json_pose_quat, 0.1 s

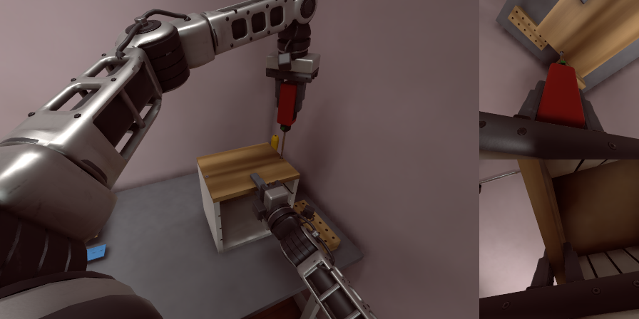R 462 288 993, 49 87 0, 0 0 -100, 15. L 595 281 1171, 16 1 -99, -7 100 0, 42. Base. Head 39 35. Camera 107 54 1361, 64 51 -57, 63 -78 0
{"right": {"position": [0.462, 0.288, 0.993], "rotation": [0.684, -0.684, 0.178, -0.180], "gripper": 0.015}, "left": {"position": [0.595, 0.281, 1.171], "rotation": [0.082, -0.033, 0.996, 0.001], "gripper": 0.042}, "base": [0.000, 0.000, 0.000], "head": [0.679, 0.613]}

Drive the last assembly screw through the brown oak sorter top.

{"right": {"position": [0.463, 0.288, 0.991], "rotation": [0.685, -0.684, 0.176, -0.180], "gripper": 0.000}, "left": {"position": [0.597, 0.282, 1.160], "rotation": [0.083, -0.016, 0.996, 0.002], "gripper": 0.032}, "head": [0.677, 0.613]}
